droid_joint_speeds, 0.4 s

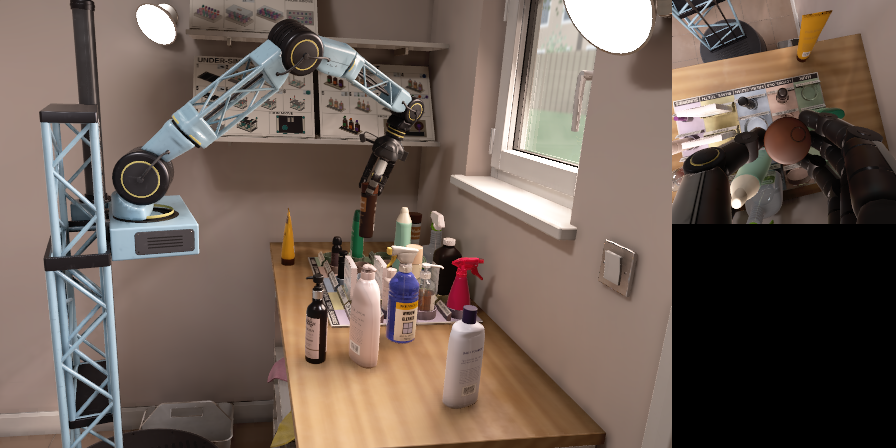R joints 12 45 30 75 -7 80 -46, 766 128 309, -30 17 -94, 48 88 1, 50, tips 0 -34 176, 30 27 177, 0 39 179, -30 24 177. Torso joints 571. Camera -28 -1454 644, 38 89 -25, 92 -38 4

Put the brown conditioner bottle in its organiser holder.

[-0.30, 0.44, -0.06, -0.71, -0.06, 0.20, 0.09, 0.77, 0.000, 0.000, 0.000, 0.000, 0.000, 0.000, 0.000, 0.000, 0.000, 0.000, 0.000, 0.000, 0.000]
